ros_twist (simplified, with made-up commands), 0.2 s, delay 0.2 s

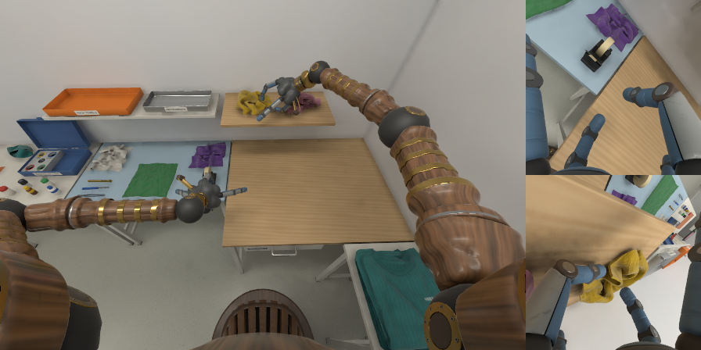R 980 -22 1188, 27 72 -64, 22 60 77, 40, tips 0 -30 179, 146 0 158, 0 29 179, -146 0 157. L 587 226 1009, 71 3 -71, 70 2 71, 49, tips 0 34 179, 144 0 160, 0 -34 179, -146 0 157. Base. Head 0 52. Camera 114 1 1730, 61 0 -79, 0 -100 0

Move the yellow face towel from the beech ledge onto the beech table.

right_twist: {linear: {x: 0.005, y: 0.063, z: 0.000}, angular: {x: 0.00, y: 0.00, z: 0.00}}
right_gripper: {position: 0.040}
right_thumb: {thumb_x: 0.000, thumb_y: 0.000, thumb_z: 0.000}
right_index: {index_x: 0.000, index_y: 0.000, index_z: 0.000}
right_middle: {middle_x: 0.000, middle_y: 0.000, middle_z: 0.000}
right_ring: {ring_x: 0.000, ring_y: 0.000, ring_z: 0.000}
left_twist: {linear: {x: 0.000, y: 0.000, z: 0.000}, angular: {x: 0.00, y: 0.00, z: 0.00}}
left_gripper: {position: 0.049}
left_thumb: {thumb_x: 0.000, thumb_y: 0.000, thumb_z: 0.000}
left_index: {index_x: 0.000, index_y: 0.000, index_z: 0.000}
left_middle: {middle_x: 0.000, middle_y: 0.000, middle_z: 0.000}
left_ring: {ring_x: 0.000, ring_y: 0.000, ring_z: 0.000}
cmd_vel: {linear: {x: 0.000, y: 0.000}, angular: {z: 0.00}}
head: {pan: 0.00, tilt: 0.00}
